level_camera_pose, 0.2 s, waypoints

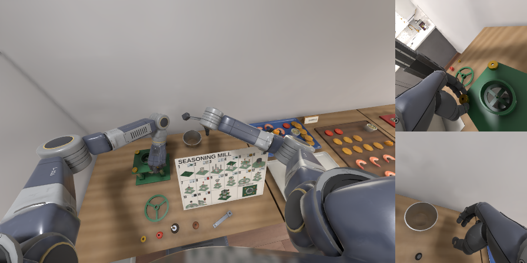R 56 539 429, 0 100 0, 20 0 98, 32, tips 15 23 124, 24 70 125, 6 70 126, -10 40 66, -21 39 60. L -196 623 272, 0 100 0, 15 0 99, 17, tips 15 -29 124, 24 -61 125, 6 -62 125, -10 -43 56, -22 -42 51. Base. Camera 761, 0 79 62, 100 0 0
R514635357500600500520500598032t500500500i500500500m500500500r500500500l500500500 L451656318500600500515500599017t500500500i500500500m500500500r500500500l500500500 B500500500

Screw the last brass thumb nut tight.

R514635357500600500520500598031 L451656318500600500514500599019t500502500i500498500m500498500r500501500l501501501
